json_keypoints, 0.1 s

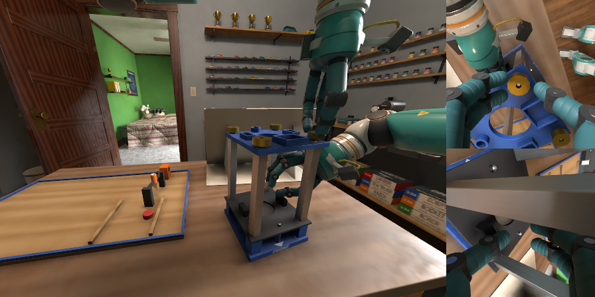R 528 13 98, -23 78 -58, -17 56 81, 22, tips 0 -20 145, 12 19 146, -12 19 146. L 486 -37 247, 1 0 -100, -100 -2 -1, 28, tips 0 24 145, 12 -22 146, -12 -22 146. Base. Head 19 17. Camera 196 31 285, 90 32 -30, 33 -94 0
{"right": {"points": [555.5, -80.6, 167.5, 531.2, 1.3, 80.7, 524.2, 24.5, 114.6], "thumb": [0.0, -19.9, 145.4], "index": [11.5, 18.9, 146.5], "middle": [-11.5, 18.9, 146.5]}, "left": {"points": [485.5, -37.2, 367.1, 462.2, -37.7, 247.0, 510.3, -36.6, 247.3], "thumb": [0.0, 23.5, 145.0], "index": [11.5, -21.7, 146.1], "middle": [-11.5, -21.7, 146.5]}, "base": [0.0, 0.0, 0.000], "head": [0.339, 0.301]}

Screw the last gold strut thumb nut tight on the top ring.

{"right": {"points": [555.4, -80.4, 167.0, 531.4, 0.9, 79.2, 523.9, 25.5, 115.3], "thumb": [0.0, -22.4, 146.1], "index": [11.5, 18.8, 146.2], "middle": [-11.5, 18.8, 146.2]}, "left": {"points": [486.3, -39.4, 367.1, 466.3, -51.5, 247.0, 507.4, -26.6, 247.3], "thumb": [0.0, 22.8, 145.1], "index": [11.5, -21.9, 146.1], "middle": [-11.5, -21.8, 146.4]}, "base": [0.0, 0.1, 0.000]}
